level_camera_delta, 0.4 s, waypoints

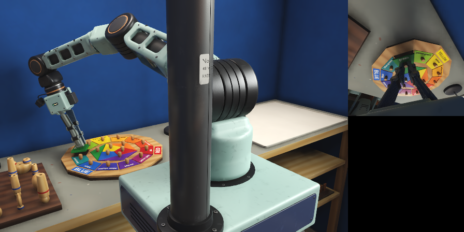R -336 384 957, 31 95 0, -1 0 100, 12. Base. Camera 448, 0 30 95, 100 2 0

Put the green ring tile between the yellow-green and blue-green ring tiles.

R500504500500500500488
